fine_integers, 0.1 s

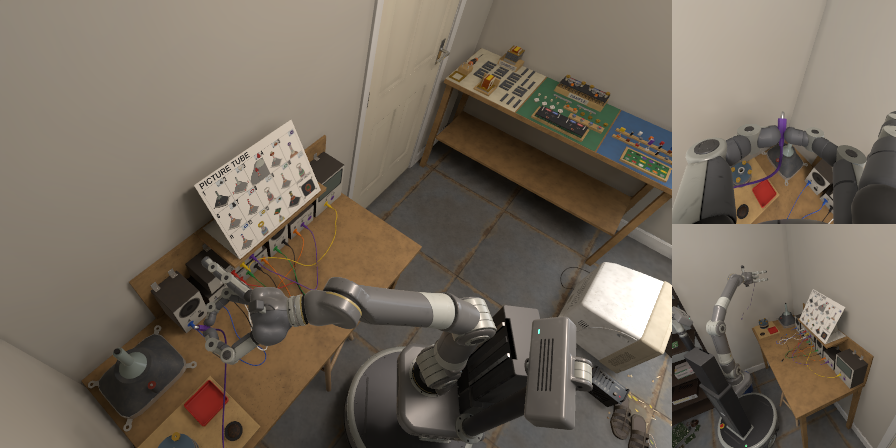R 683 147 685, 95 19 -26, 23 -96 14, 4, tips 0 -17 158, 30 126 155, 0 10 161, -30 125 156. Camera 449 423 1460, 0 -59 -81, -99 -10 7
68269,14711,68477,-24314,-4204,-18901,364,0,-1664,15827,3034,12650,15531,0,1030,16072,-3034,12537,15622

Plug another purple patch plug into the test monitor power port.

68273,14716,69036,-24287,-4219,-18932,0,0,587,14234,3034,12602,15580,0,-2356,13281,-3034,12557,15598
